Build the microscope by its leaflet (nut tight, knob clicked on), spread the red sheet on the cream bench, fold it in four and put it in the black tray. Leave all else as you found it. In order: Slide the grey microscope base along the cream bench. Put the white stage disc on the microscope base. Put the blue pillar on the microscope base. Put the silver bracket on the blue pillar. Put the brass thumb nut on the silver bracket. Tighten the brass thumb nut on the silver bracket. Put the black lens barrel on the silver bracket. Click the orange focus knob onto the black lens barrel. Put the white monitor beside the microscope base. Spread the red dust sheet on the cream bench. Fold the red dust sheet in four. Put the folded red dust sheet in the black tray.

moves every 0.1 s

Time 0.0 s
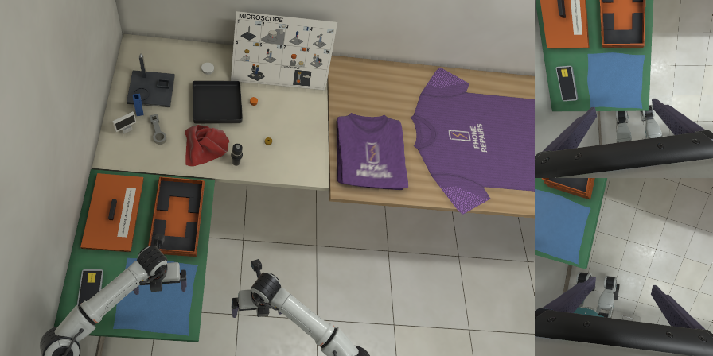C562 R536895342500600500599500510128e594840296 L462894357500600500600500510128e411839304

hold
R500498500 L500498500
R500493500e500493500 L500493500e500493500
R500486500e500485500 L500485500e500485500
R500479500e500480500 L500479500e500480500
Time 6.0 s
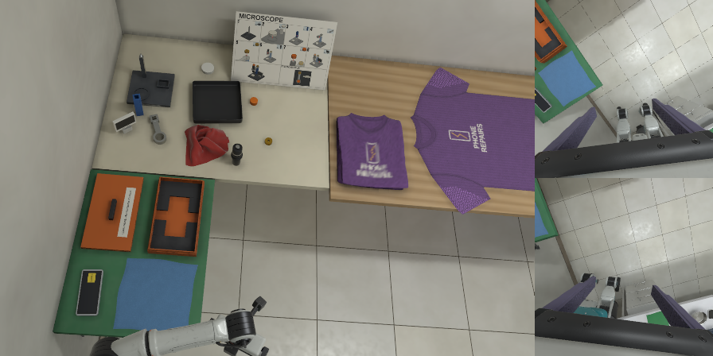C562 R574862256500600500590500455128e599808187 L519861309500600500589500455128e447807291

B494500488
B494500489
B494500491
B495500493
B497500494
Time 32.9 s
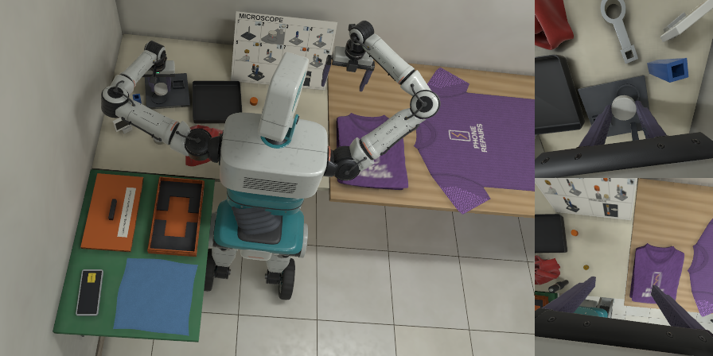C562 R608862539500600500600500492128e657808483 L436935577499599512400500490054e414853499

L495518495
L499514500
L500508500
L501503500
L501501500
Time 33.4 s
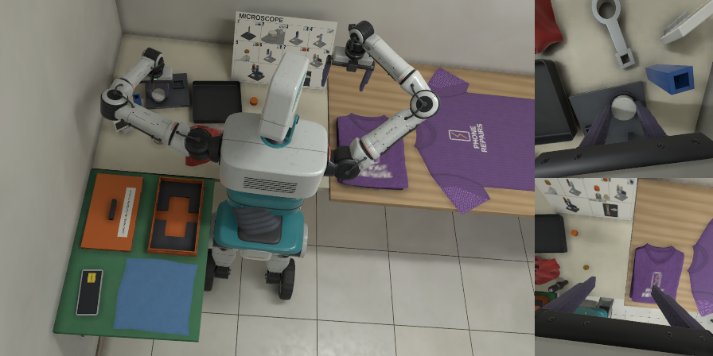C562 R608862539500600500600500492128e657808483 L435942576499599512400500490054e414855498

hold
L500500500
hold
L500500499
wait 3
L500501500
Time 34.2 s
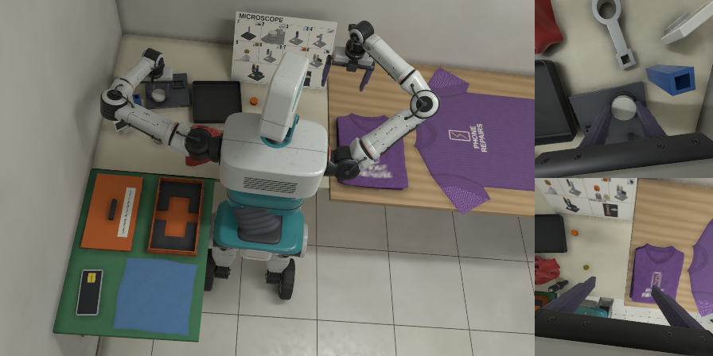C562 R608862539500600500600500492128e657808483 L435942575499599512400500490054e414855498

L500503499
L500505499
L500505500
hold
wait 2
L500500500500500500522
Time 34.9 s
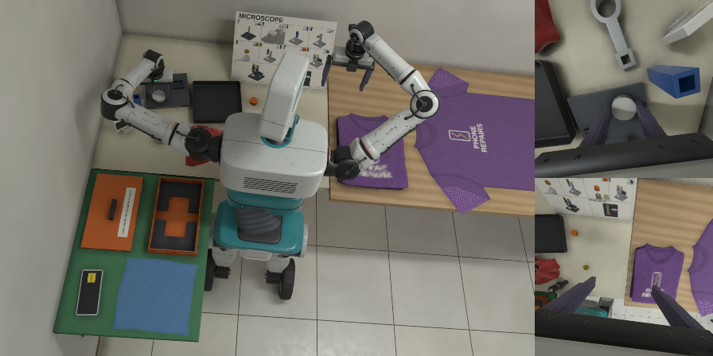C562 R608862539500600500600500492128e657808483 L435944575499599512400500490054e414855499

Le501496501
hold
hold
hold
hold
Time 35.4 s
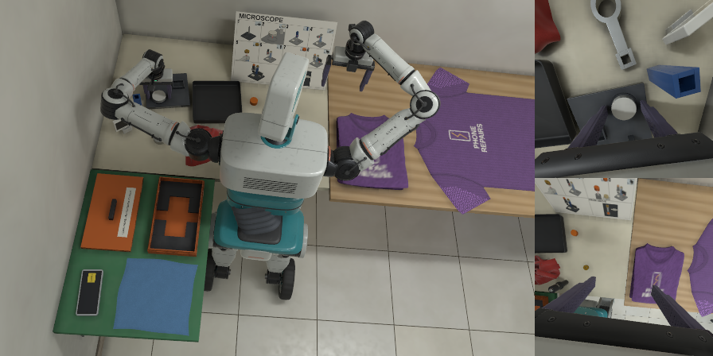C562 R608862539500600500600500492128e657808483 L435944575499599512400500490076e414854499

L500496500
L500490500
L500478500
L500465500
L498456498
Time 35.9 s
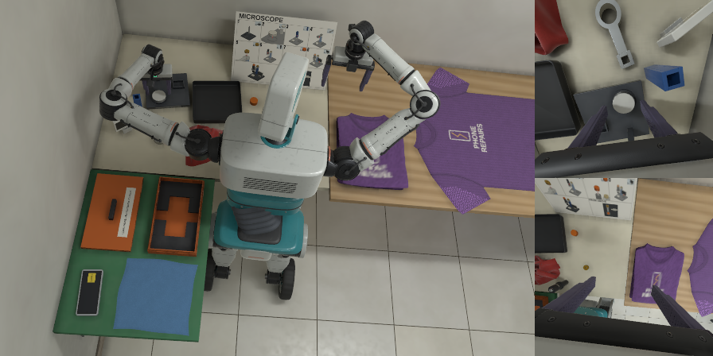C562 R608862539500600500600500492128e657808483 L435934575499599512400500490076e413853497

L495454495
L487461488498498500500
L476474477495494499500
L469487469493492499500
L467497467493493499500
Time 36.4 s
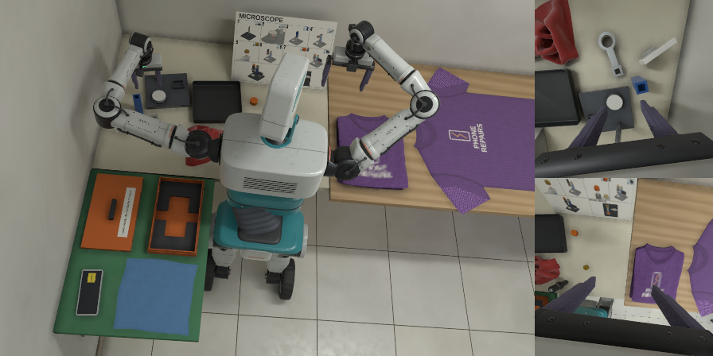C562 R608862539500600500600500492128e657808483 L426917566500600507401501483076e410854488

L471502472494494499500
L480502481495495500500
L489501490
L496501496
hold
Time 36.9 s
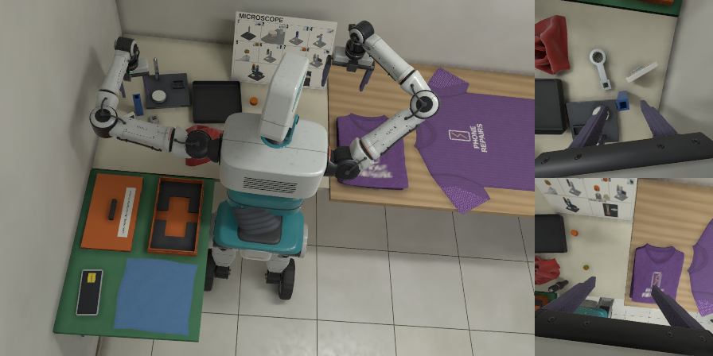C562 R608862539500600500600500492128e657808483 L416917557500600500403500477076e409857482

hold
hold
hold
L500506500500500500478
L500513500
L500521501
